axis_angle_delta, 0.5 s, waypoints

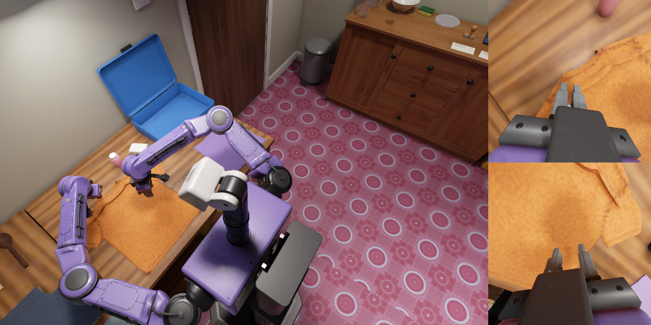R 522 -11 88, 14 -1 -99, 68 -72 11, 33. L 696 129 85, 35 -16 -92, -72 -68 -15, 11. Base. Camera -128 196 1085, 33 -45 -83, -83 -56 -3

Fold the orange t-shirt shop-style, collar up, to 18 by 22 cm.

right position: -7.3 2.5 -4.2; rotation: 0.08 0.33 -0.94 20.4
left position: 1.5 -4.3 -3.9; rotation: -0.56 0.00 0.83 16.9; gripper: 0.8
base: 0.0 0.0 0.0
